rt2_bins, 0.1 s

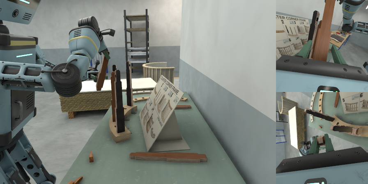R 493 83 399, 36 62 -70, 23 -78 -58, 18. L 445 181 261, 32 -95 -1, -95 -32 7, 62. Base. Camera 488 -927 471, 16 95 -27, 98 -17 -2

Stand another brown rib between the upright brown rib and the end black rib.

0 128 128 128 128 128 128 254 128 128 128 128 128 128 111 128 128 128
